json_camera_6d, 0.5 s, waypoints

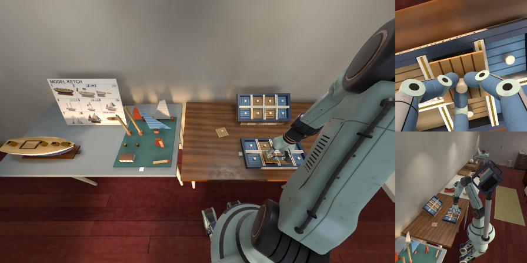R 395 128 701, -8 63 78, -71 -58 39, 9, tips 0 -12 146, 11 6 146, -12 6 146. Base. Camera 713, 0 -58 -82
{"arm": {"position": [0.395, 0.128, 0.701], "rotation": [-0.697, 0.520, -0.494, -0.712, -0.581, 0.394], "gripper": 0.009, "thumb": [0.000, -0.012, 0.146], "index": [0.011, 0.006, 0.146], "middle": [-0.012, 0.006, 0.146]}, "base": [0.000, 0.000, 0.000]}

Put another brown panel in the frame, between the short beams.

{"arm": {"position": [0.398, 0.132, 0.707], "rotation": [-0.692, 0.526, -0.494, -0.719, -0.565, 0.405], "gripper": 0.000, "thumb": [0.000, -0.001, 0.141], "index": [-0.001, -0.001, 0.138], "middle": [0.000, -0.001, 0.138]}, "base": [0.000, 0.000, 0.000]}
